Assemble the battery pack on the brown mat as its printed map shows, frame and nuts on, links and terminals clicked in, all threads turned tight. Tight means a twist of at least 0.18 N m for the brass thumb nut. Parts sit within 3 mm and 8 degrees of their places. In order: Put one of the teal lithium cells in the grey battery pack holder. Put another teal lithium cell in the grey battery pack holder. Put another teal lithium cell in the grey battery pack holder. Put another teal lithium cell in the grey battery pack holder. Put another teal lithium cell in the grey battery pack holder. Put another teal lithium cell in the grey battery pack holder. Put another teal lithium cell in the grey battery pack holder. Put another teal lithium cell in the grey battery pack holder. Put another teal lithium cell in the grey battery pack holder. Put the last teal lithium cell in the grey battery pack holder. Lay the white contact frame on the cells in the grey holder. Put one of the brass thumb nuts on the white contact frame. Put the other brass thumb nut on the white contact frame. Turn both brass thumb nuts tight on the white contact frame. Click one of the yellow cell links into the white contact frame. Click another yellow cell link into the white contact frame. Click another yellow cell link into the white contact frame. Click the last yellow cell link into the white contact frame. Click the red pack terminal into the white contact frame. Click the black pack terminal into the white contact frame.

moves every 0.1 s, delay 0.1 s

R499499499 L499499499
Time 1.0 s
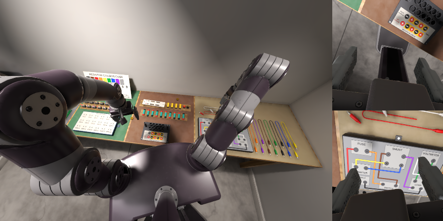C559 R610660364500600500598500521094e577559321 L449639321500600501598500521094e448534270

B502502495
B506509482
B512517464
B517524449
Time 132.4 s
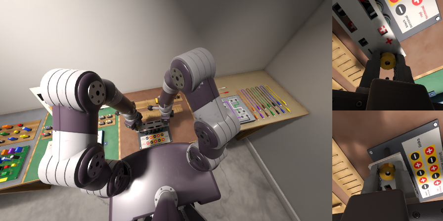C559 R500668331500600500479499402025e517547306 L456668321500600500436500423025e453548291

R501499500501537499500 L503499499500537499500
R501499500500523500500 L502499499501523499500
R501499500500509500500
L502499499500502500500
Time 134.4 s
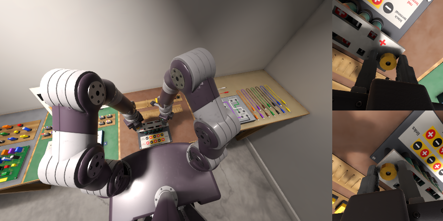C559 R500668331500600500477500403033e517547306 L456668321500600500434500425032e453548291

R501499499499440500500 L500499499500440500500
R500499499499439500500 L501499499500440500500
R500499499500439501500 L501499499500439501500
R500500499500439501500 L500499499500439501500
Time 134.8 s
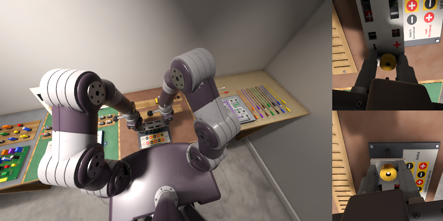C559 R500668331500600500559500419033e517547306 L456668321500600500513500401032e453548291

R501499499500439500500 L500499499500439500500
R500499499500439500500 L500499499500439500500
R500499499500440500500 L500499499500440500500
R500500499500439500500 L501499499500439500500
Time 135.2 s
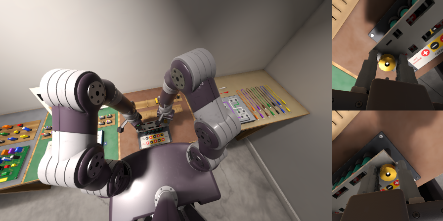C559 R500667331500600500600500493033e517547306 L456668321500600500585500447032e453548291

R501500499500439500500 L501500499500439500500
R501499499500439500500 L500500499500439501500
R500499499500439500500 L500499500500439501500
R500499499500440500500 L500499499500440500500
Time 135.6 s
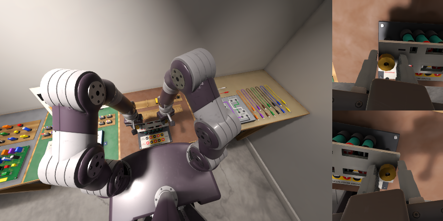C559 R500668331500600500570500572033e517547306 L456668321500600500595500530032e453548291

R500499499500439500500 L500499499500439500500
R500499499500440500500 L500499499500440500500
R500500499500440500500 L501499499501439500500
R501500499500439500500 L501499499501438500500
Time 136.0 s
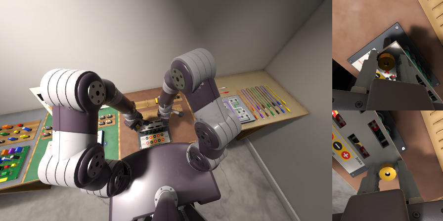C559 R500668331500600500490500599033e517547306 L456668321500600500538500593032e453548291

R501499499500439500500 L500499499500440500500
R500499499500438500500 L500499499500439500500
R500499500500439500500 L500500499500439501500
R500499500500446500500 L501500499500446501500
